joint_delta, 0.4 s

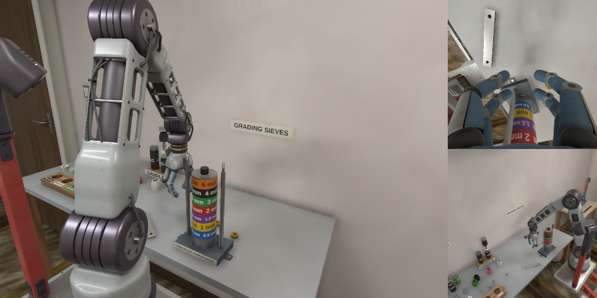R joints -19 13 126 0 41 38, 665 130 154, 0 -1 -100, 95 -33 0, 40, tips 19 -28 147, 18 27 147, -18 27 147, -18 -28 147. Torso joints 430. Base. Camera 6 -414 599, 83 46 -32, 49 -87 3

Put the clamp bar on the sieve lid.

R397555557506387691501t500500500i500500500m500500500r500500500 B500500500
